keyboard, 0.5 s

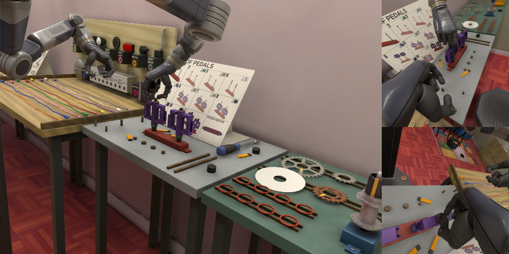R -102 255 1085, 1 100 0, -100 1 -5, 0, tips 18 35 106, 19 56 108, 6 44 69, -9 40 61, -21 39 55. L -319 211 1156, 3 88 -47, -100 0 -6, 14, tips 18 -27 106, 17 -67 108, 6 -44 74, -10 -40 66, -21 -39 60. Base. Camera 390, 3 30 95, 100 -9 0

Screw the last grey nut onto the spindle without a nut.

R> d3 s1 e48 thumb -1 1 -1 index 0 -2 -2 middle 0 0 -4 ring 0 1 -3 little -1 2 -3
